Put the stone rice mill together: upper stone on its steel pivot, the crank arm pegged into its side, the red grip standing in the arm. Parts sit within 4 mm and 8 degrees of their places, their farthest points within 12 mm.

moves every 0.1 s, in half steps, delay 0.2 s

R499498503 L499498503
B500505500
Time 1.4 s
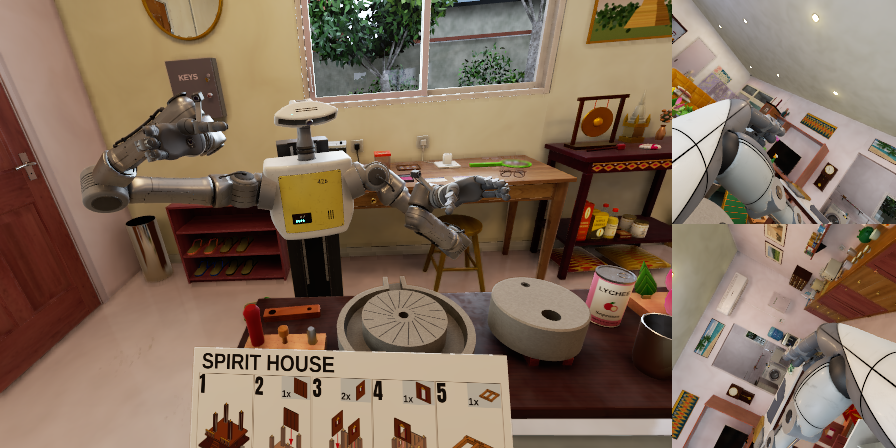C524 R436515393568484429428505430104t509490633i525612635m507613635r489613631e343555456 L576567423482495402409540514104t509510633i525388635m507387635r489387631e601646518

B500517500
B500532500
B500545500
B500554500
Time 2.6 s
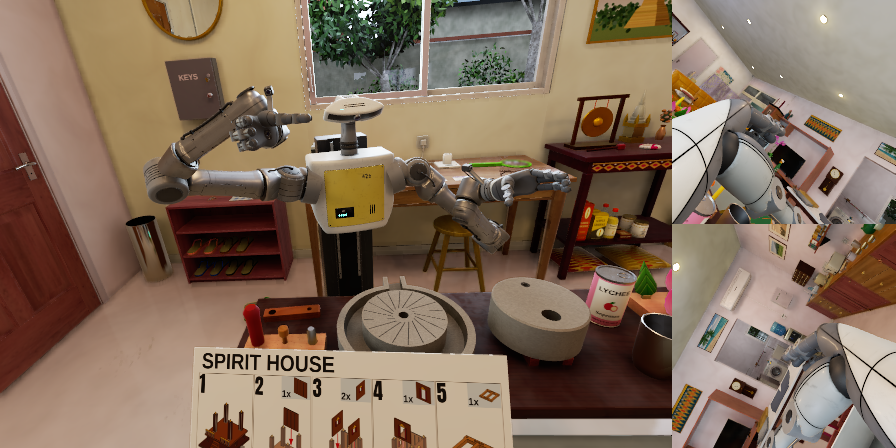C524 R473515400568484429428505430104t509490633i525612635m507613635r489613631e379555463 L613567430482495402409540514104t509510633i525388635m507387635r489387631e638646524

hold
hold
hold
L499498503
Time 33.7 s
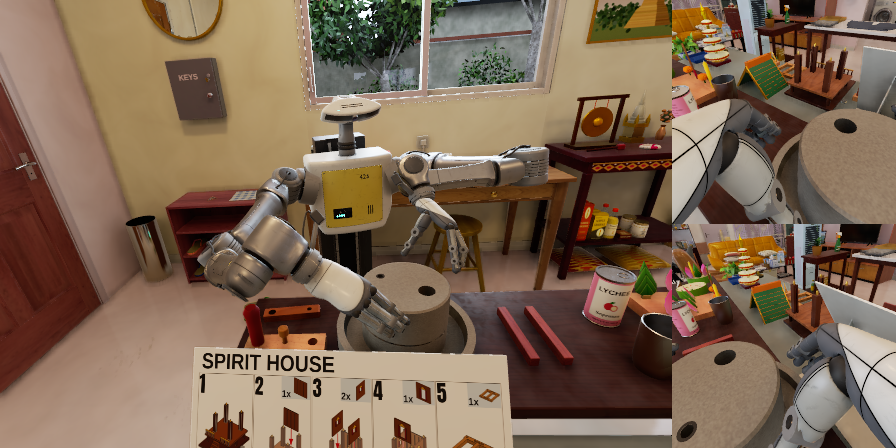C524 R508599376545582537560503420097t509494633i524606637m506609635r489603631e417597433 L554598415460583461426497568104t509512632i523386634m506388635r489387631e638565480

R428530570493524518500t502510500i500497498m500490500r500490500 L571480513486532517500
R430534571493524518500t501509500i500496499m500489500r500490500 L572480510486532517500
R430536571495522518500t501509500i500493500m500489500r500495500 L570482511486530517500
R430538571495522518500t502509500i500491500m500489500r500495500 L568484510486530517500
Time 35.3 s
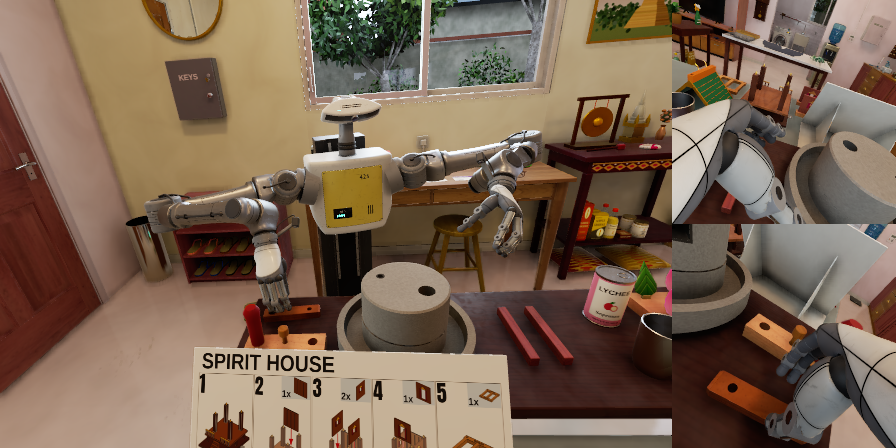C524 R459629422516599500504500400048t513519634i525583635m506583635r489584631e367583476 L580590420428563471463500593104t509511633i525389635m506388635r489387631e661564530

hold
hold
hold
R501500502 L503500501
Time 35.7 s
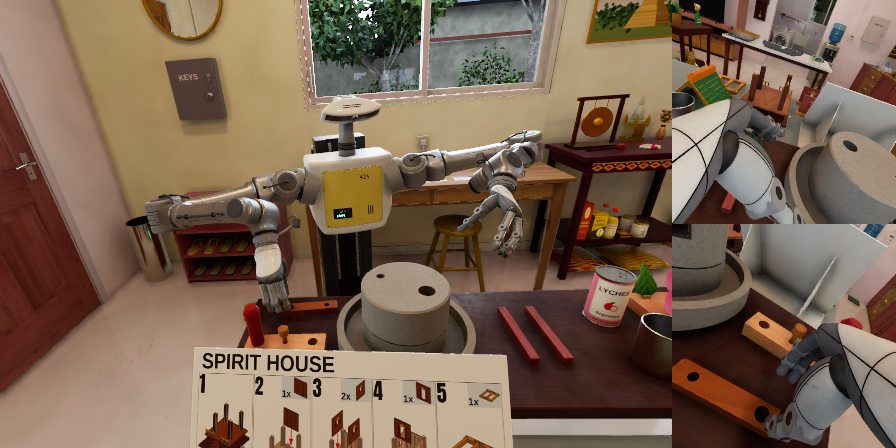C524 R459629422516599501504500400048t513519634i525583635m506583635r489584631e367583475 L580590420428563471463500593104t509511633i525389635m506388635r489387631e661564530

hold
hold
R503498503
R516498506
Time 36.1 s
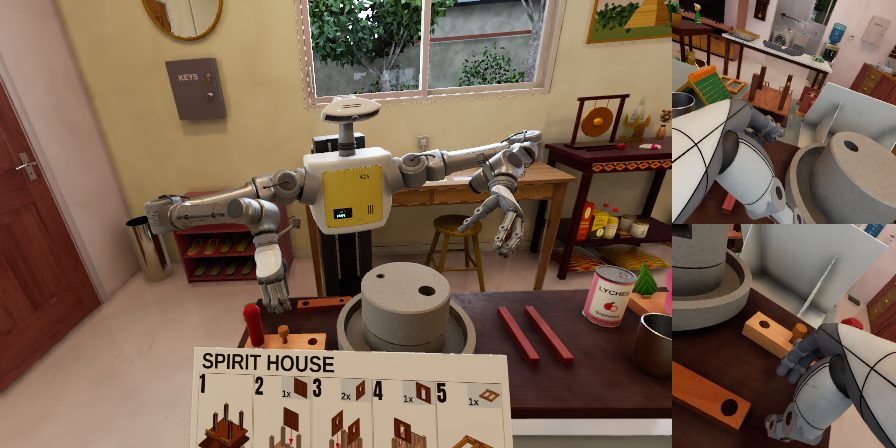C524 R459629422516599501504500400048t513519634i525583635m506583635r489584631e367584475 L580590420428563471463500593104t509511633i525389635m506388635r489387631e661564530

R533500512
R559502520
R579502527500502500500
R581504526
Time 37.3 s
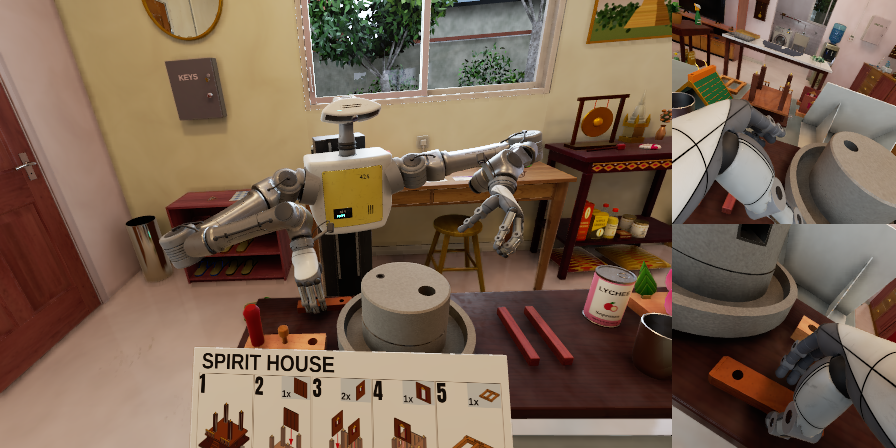C524 R481638429516599501503500400040t514523634i525578635m506579635r489579631e386601454 L580590420428563471463500593104t509511633i525389635m506388635r489387631e661564530

R499498503t500503500i500495500m500496500r500495500
Rt501503500i500495500m500496500r500495500
Rt501504500i500495500m500496500r500495500
Rt500499500i500501500m500496500r500499500
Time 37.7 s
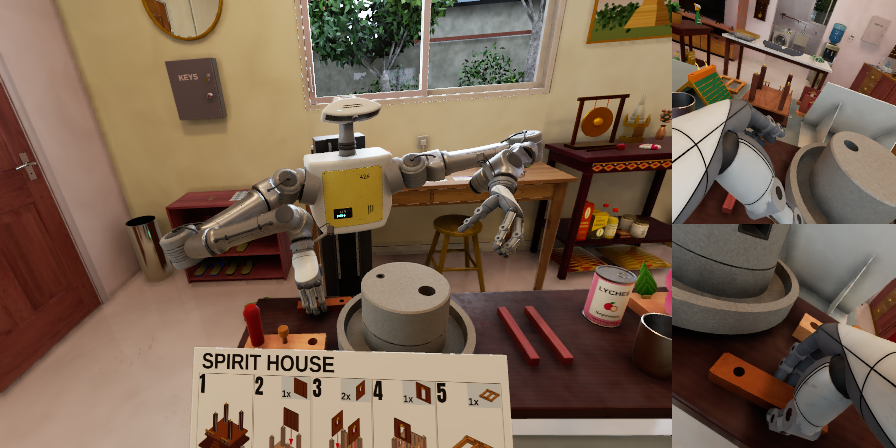C524 R481639429516599500503500400032t514525634i525572635m506574635r489573631e386601454 L580590420428563471463500593104t509511633i525389635m506388635r489387631e661564530

R499496503500502500500m500496500r500501500
R499482503500506500500t500503499i500497499m500501500r500499500
R500464500500510500500t501515497i499490498m500499499r500498499
R504442498500520500500t503526493i498485496m500495498r500496499
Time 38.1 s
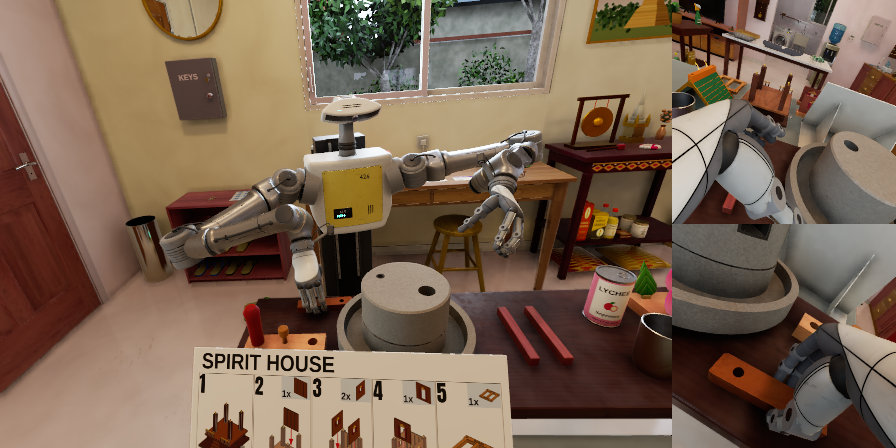C524 R481638429516599500502500400032t514524634i525572636m506570635r489571632e386600453 L580590420428563471463500593104t509511633i525389635m506388635r489387631e661564530

R507424495500532500500t503533490i498482494m500491497r500495499e546444450
R511416491500538500500t503531490e554406444
R517414488501538502500t503531490i498481494e560386446
R518416486501538502500t503531490r500494498e560394457
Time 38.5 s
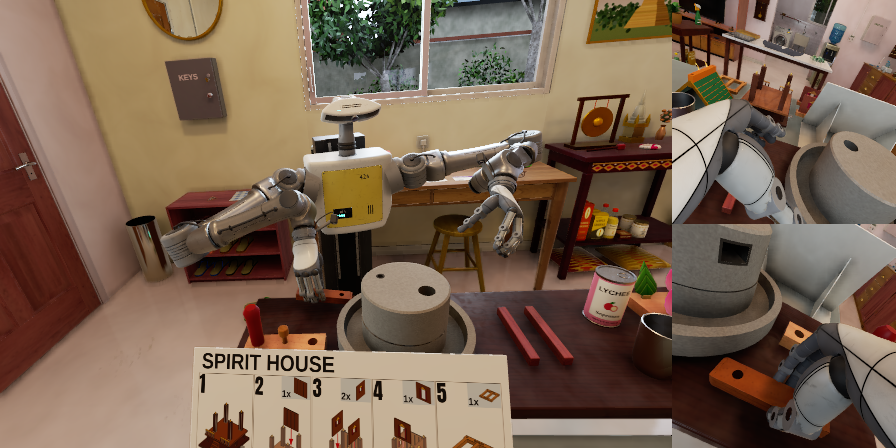C524 R482625428516599497485500401027t515527634i525570636m506570635r489570632e395588444 L580590420428563471463500593104t509511633i525389635m506388635r489387631e661564530

R519420483500540500500t503531490e562400467
R524438481500538500500t503531489e564424471
R529456477500534500500t503532489r500496499e564432477
R528482479500528500500t503532489e554446483
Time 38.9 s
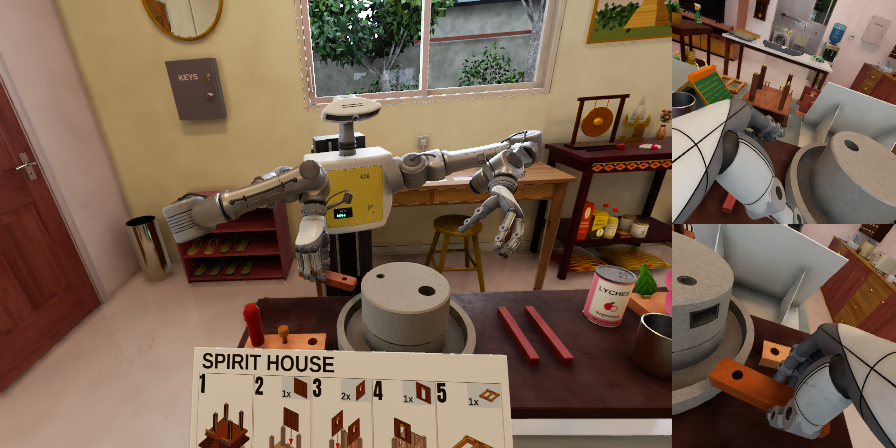C524 R487607424514599493454500411027t515527634i525569636m506570635r489569631e408568436 L580590420428563471463500593104t509511633i525389635m506388635r489387631e661564530

R523498483500520500500t503531489e539460490
R511502491t503531489r500495498
Rt503531489
Rt503531489
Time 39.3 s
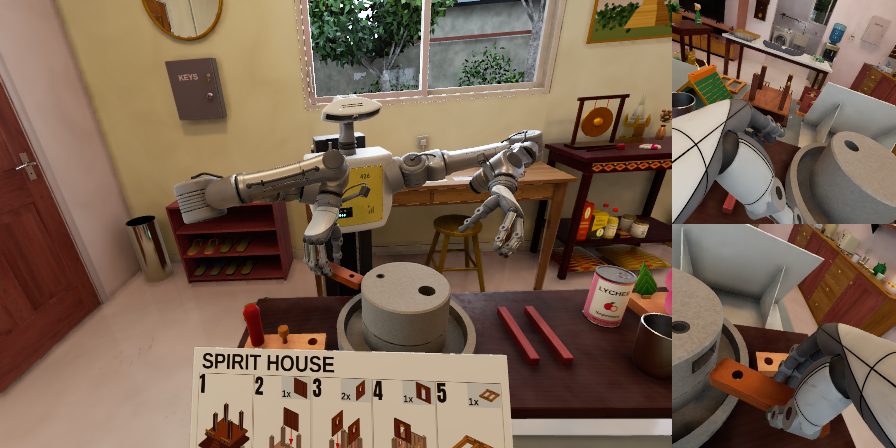C524 R492606419513599491441500419027t515527634i525570636m506570635r489570631e416559434 L581590420428563471463500593104t509511633i525389635m506388635r489387631e661564530

R497500503t503531489r500496499
Rt503531489
Rt503531489
R499498503497500499500t503531489i498481493
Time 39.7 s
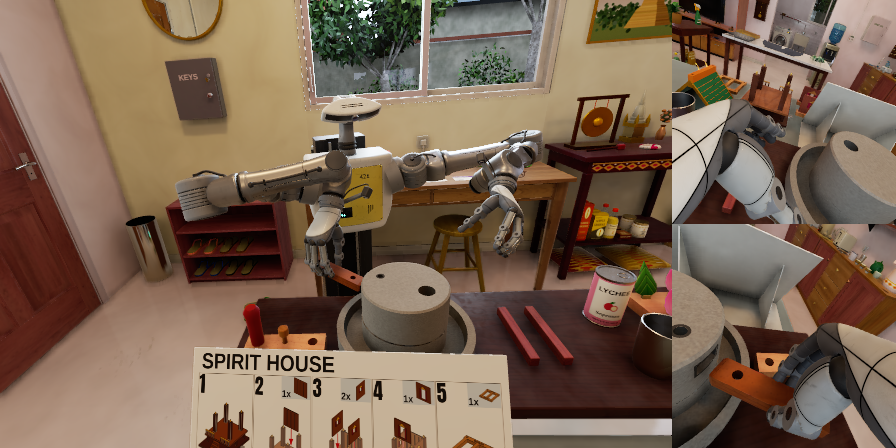C524 R492606420513599491441501419027t515527634i525570636m506570635r489570631e416559434 L580590420428563471463500593104t509511633i525389635m506388635r489387631e661564531

R499496503497500497500t502531489e497490503
R499496503493500494500t502531489e490484507
R497496503490498491500t502531489e485484511
R499496503489498490500t502531489e485486511
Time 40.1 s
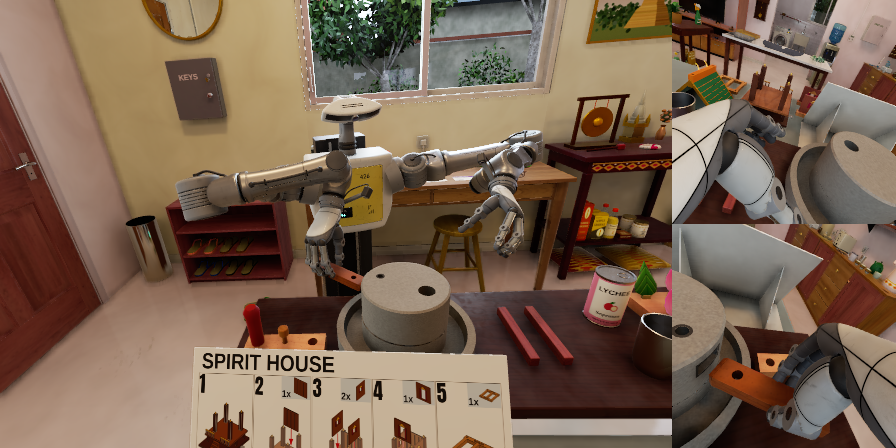C524 R492606419515598489441500419027t515527634i525570636m506570635r489570631e415557435 L580590420428563471463500593104t509511633i525389635m506388635r489387631e661564531

R498496501492500491500t502531489e487486510
R498496501495500493500t502531489
Rt502531489
Rt502531489
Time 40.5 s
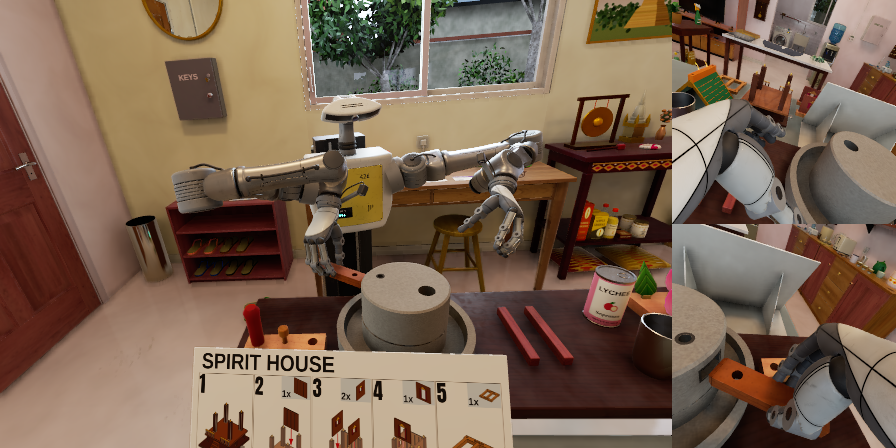C524 R493605419521596483442498419027t515527634i525570636m506570635r489570631e413554437 L580590420428563471463500593104t509511633i525389635m506388635r489387631e661564531

Rt502531489
Rt502531489
Rt502531489
Rt502531489
R495500504t502531489
Rt502531489
R496498502t502531489
Rt502531489
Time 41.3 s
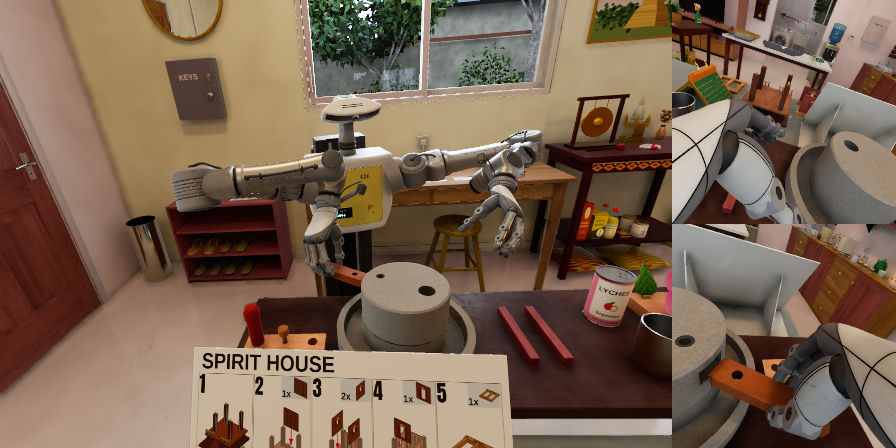C524 R493605419522596483442498419027t515527634i525570636m506570635r489570631e412554437 L580590420428563471463500593104t509511633i525389635m506388635r489387631e661564530

Rt502531489
Rt502531489
R500498500501500502500t502531489e504490500
R502498499t502531489e507484501
R507498497t502531489e511484500
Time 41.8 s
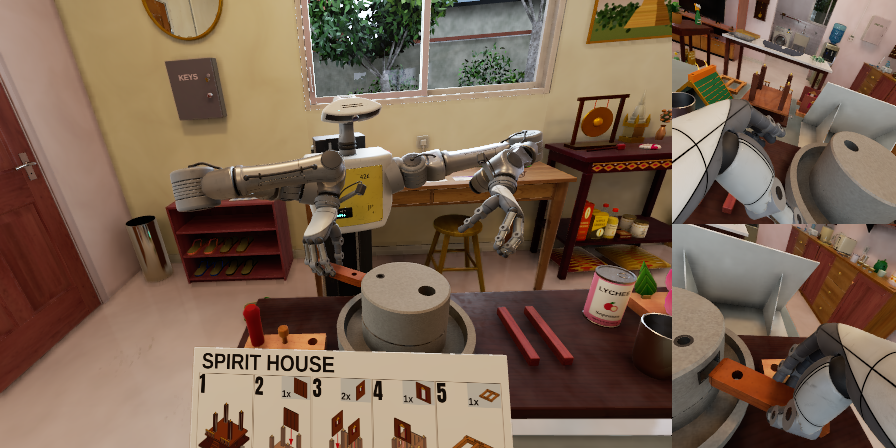C524 R493605419521596483442498419027t515527634i525570636m506570635r489570631e413553437 L580590420428563471463500593104t509511633i525389635m506388635r489387631e661564531

R512498493t502531489e514486498
R517498488t502531489e518486497
R520500485t502531489e523484497
R525498483t502531489e526482495
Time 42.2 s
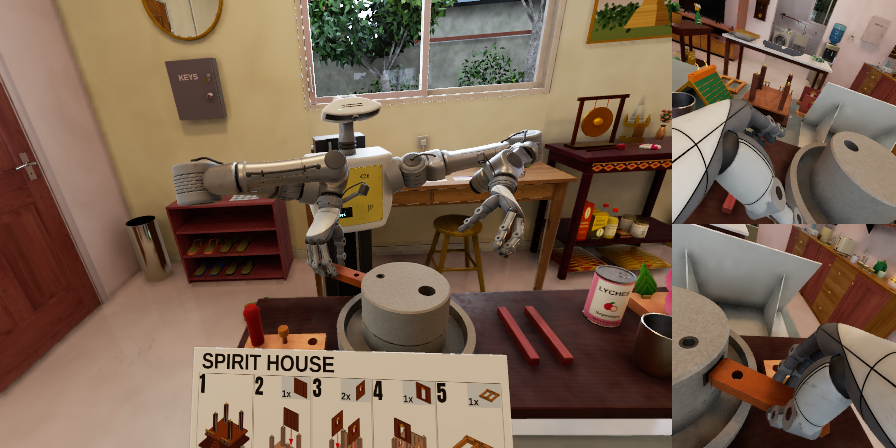C524 R495605417520596483442498419027t515527634i525569636m506570635r489570631e415550437 L580590420428563471463500593104t509511633i525389635m506388635r489387631e661564530

R528498479t502531489e530486494
R530498478t502531489e528498490
R530498478t502531489
R530498478t502531489
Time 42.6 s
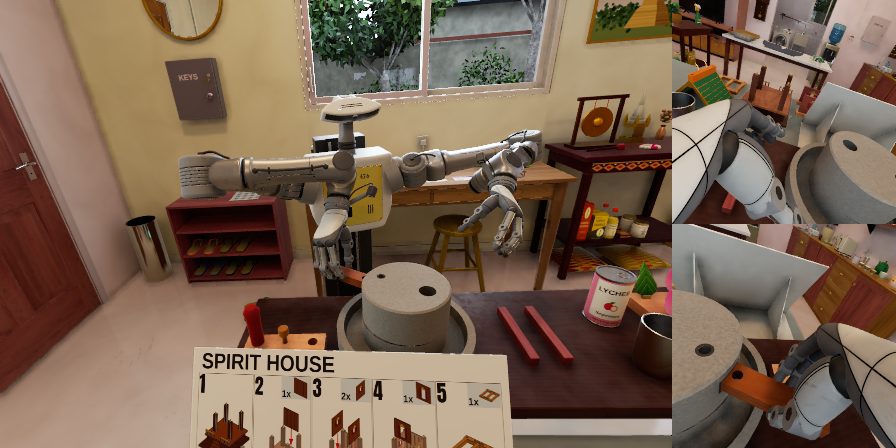C524 R501605413520596483442498419027t515527634i525569636m506570635r489570631e421547436 L580590420428563471463500593104t509511633i525389635m506388635r489387631e661564530

R530498478t502531489
R531498480t502531489
R527498482t502531489
R517498488t502531489
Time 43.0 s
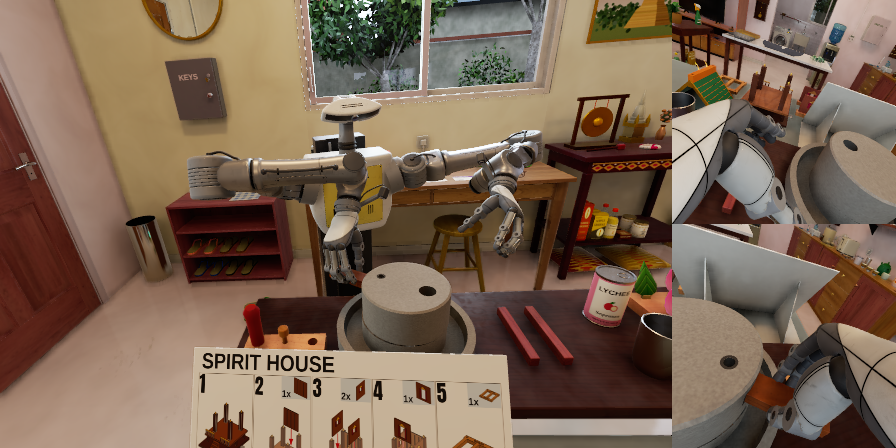C524 R506605409520597483442498419027t515527634i525569636m506570635r489570631e427548434 L580590420428563471463500593104t509511633i525389635m506388635r489387631e661564530

Rt502531489
Rt502532489
Rt502532489
Rt502532490m500493498
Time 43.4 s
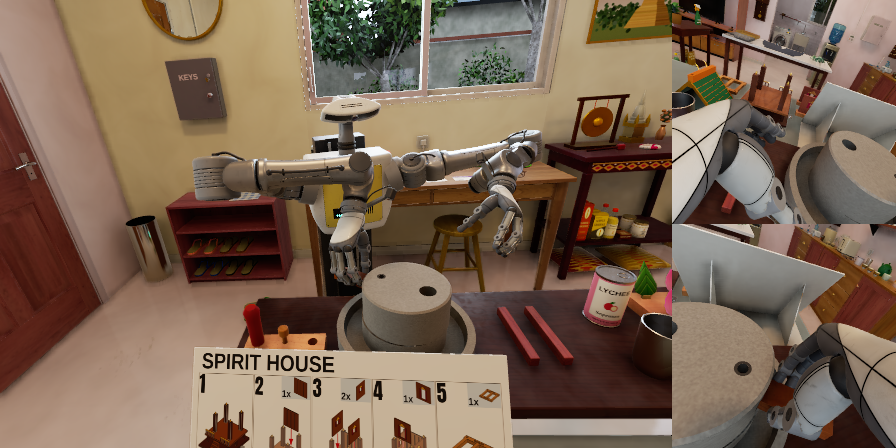C524 R508605408520597483442498419027t515526634i525569635m506570635r489570631e428548433 L580590421428563471463500593104t509511633i525389635m506388635r489387631e661564530

R502498495499494498500t502532489
R496498491499486498500t502532489
R487498486497476499500t502532489
R481498480497468499500t502532489
R481498476500464500500t502532489
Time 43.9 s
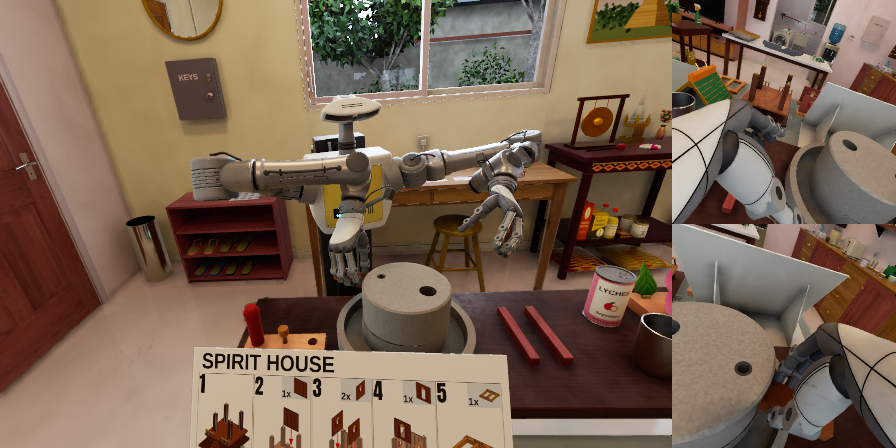C524 R507605406522596485450498413027t515526634i525569635m506569635r489569631e423548434 L580590420428563471463500593104t509511633i525389635m506388635r489387631e661564530

R484498474500460500500t502532489
R485498470499460498500t502532489
R486498467499460498500t501531489
R489498465500460500500t501531489
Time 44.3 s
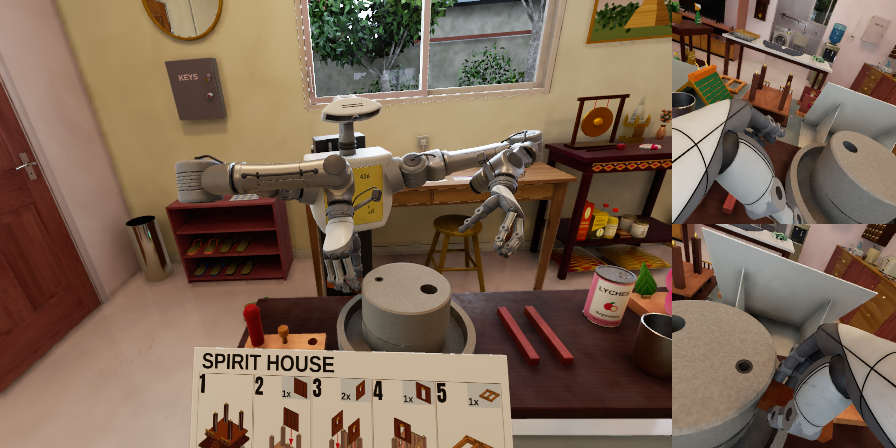C524 R505605401524597491472498404027t515527634i525570636m506569635r489568631e411551438 L580590420428563471463500593104t509511633i525389635m506388635r489387631e661564531

R491498469500464500500t501531489
R493498475499472498500t501531489
R495498483499480498500t501531489
R497498493499488498500t501531490
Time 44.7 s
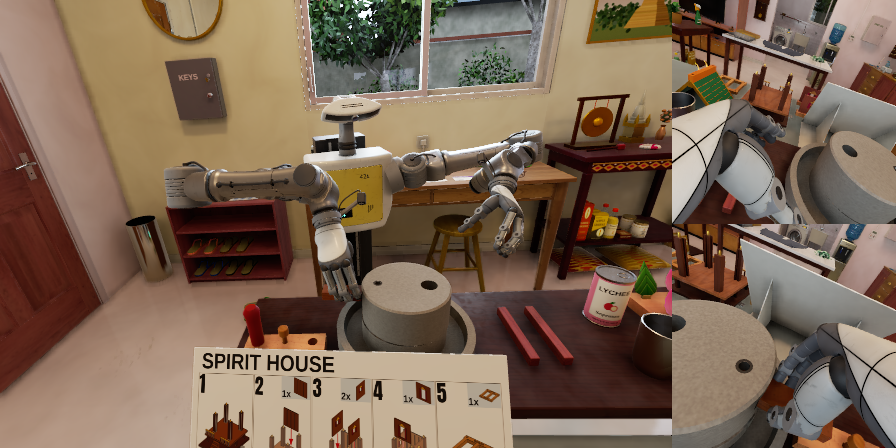C524 R503605393526597498499498400027t515527634i525570635m506569635r489569631e404555441 L580590420428563471463500593104t509511633i525389635m506388635r489387631e661564531

Rt501531490i498481493
Rt501531489
R499498503500498500500t501532489
Rt501531489
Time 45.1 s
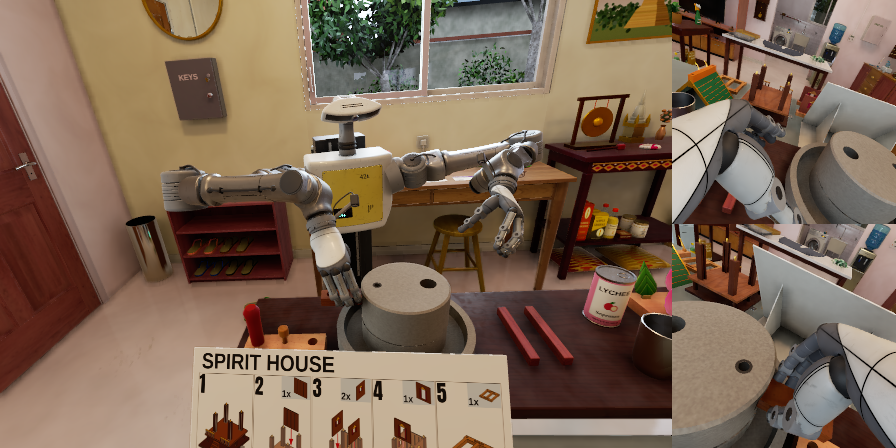C524 R503605392527596499504498400027t515527634i525570635m506569635r489568631e403556442 L580590420428563471463500593104t509511633i525389635m506388635r489387631e661564531

Rt501531489
R498498505500500500500t501531489
R499498507500506500500t501524493i498485495m500495498r500498500
Rt500508498i499495498m500498499r500499500
Rt500499500i501500500m500499500r500500499
Ri501500500m500501500r500500499
Rt500499500i500501500r500501500
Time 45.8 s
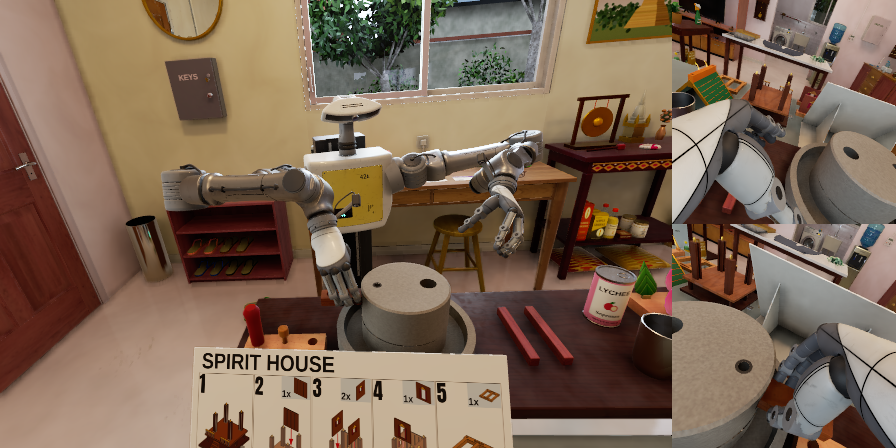C524 R503605393527596498501498400029t514525634i525571635m506570635r489569631e404555441 L580590420428563471463500593104t509511633i525389635m506388635r489387631e661564531

Rm500501500r500501500
Rt500498500i499502500m500503500r500503500
Rt499496500i500507500m500506500r500508500
Rt500497500i500506500
